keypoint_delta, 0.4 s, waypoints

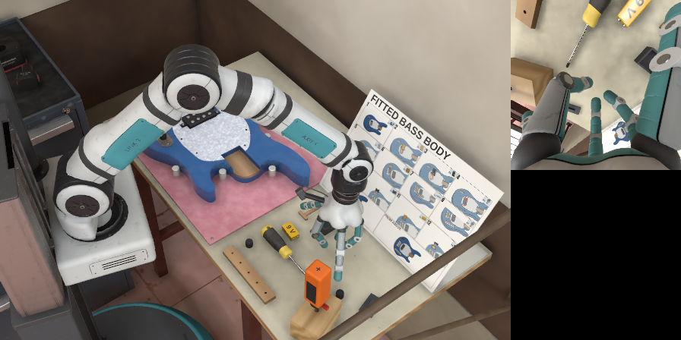R 159 1277 925, -11 99 -10, 95 14 27, 26, tips 0 -21 146, 113 -37 129, 13 17 146, -12 17 147, -113 -36 129. Base. Camera 1354, -1 74 67, 100 2 0

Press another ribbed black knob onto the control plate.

R515522415497499497506500499t500500500i500500500m501501500r500500500l500500501 B500500500
